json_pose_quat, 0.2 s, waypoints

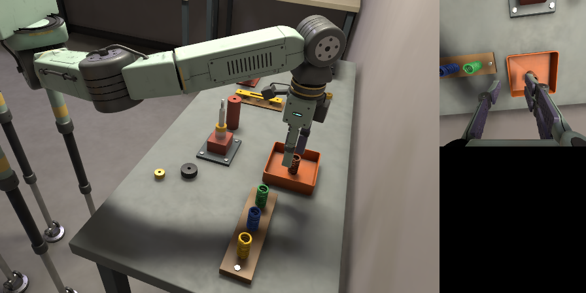R 859 -91 955, 0 0 -100, 24 97 0, 46. Base. Camera 799 -657 1394, -13 77 -63, 98 21 5
{"arm": {"position": [0.859, -0.091, 0.955], "rotation": [0.002, 0.122, 0.992, 0.000], "gripper": 0.046}, "base": [0.000, 0.000, 0.000]}

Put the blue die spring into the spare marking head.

{"arm": {"position": [0.824, -0.188, 0.960], "rotation": [-0.003, 0.118, 0.993, 0.000], "gripper": 0.045}}
